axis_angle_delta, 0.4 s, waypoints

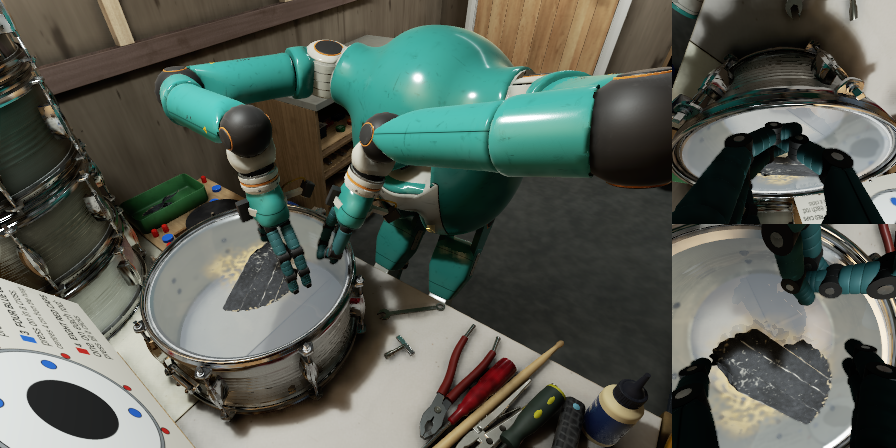R 452 -26 919, 4 12 -99, 31 94 13, 126, tips 0 -87 139, 12 74 146, -12 74 147. L 391 26 914, 34 -28 -90, 74 67 7, 0, tips 0 -3 139, 12 10 138, -12 1 144. Base. Camera 718 377 1378, -55 -54 -64, -66 75 -7

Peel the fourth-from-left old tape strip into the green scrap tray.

right position: 0.8 2.0 -1.2; rotation: 0.98 -0.21 -0.03 3.0; gripper: 12.5; thumb: 0.0 2.9 1.1; index: 0.0 0.0 0.0; middle: 0.0 0.0 0.0
left position: 0.0 0.2 -1.6; rotation: 0.15 0.96 -0.25 1.4; thumb: 0.0 -1.5 -0.9; index: 0.0 0.5 -0.1; middle: 0.0 1.6 -0.9
base: 0.0 0.0 0.1
